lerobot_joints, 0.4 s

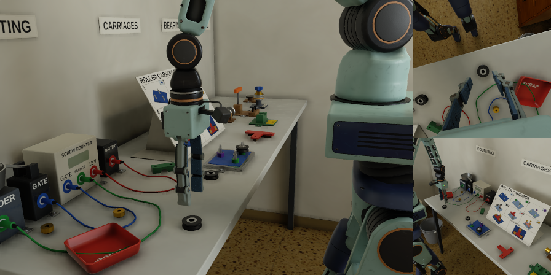R joints -27 33 -2 129 2 18 23, 362 154 885, 0 -1 -100, 0 100 -1, 59. Torso joints 431. Base. Camera 68 826 1206, 34 -90 -28, -94 -35 -3
{"j1.pos": -26.7, "j2.pos": 33.4, "j3.pos": -1.8, "j4.pos": 128.7, "j5.pos": 2.1, "j6.pos": 18.2, "j7.pos": 23.1, "grip.pos": 42, "t1.pos": 431.3, "forward.pos": 0.0, "left.pos": 0.0, "turn_left.pos": 0.0}

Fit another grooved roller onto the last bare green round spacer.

{"j1.pos": -26.1, "j2.pos": 40.0, "j3.pos": -0.9, "j4.pos": 127.7, "j5.pos": 2.7, "j6.pos": 12.2, "j7.pos": 22.7, "grip.pos": 42, "t1.pos": 431.4, "forward.pos": 0.0, "left.pos": 0.0, "turn_left.pos": 0.0}
